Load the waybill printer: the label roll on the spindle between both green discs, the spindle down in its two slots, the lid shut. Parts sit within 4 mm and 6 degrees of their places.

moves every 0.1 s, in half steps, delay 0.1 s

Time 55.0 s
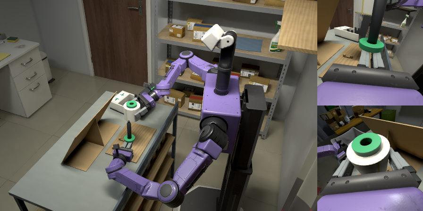C537 R462735555420532449448503585090e543711658 L462766531526500596596500474011e513743430

R500410459496510502500
R498430449496510502500
R497448441497510503500
R495470432497508503500
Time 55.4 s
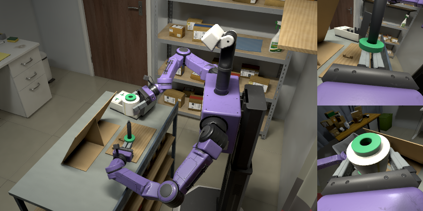C537 R461719548417531454453505588090e535703652 L462766531526500596596500474011e513743430

R495486431497508503500
R494502435498506501500e445502441
R496510445498506501500e453506446 Le503506501
R498512460
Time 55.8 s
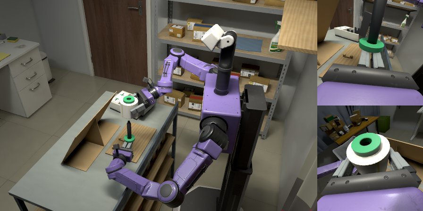C537 R460716536414529458457505590090e525700642 L462766531526500596596500474011e513743430

R499508472
hold
hold
R502498499
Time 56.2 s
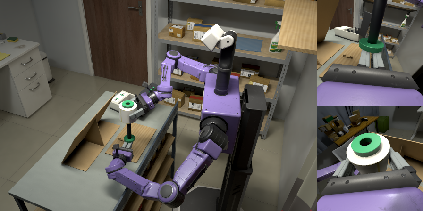C537 R460718531414529459459506591090e520701636 L461766531526500596596500474011e513744430

hold
R502498499
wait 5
R503500501
R503504501
R503516501
R502526499498500501500
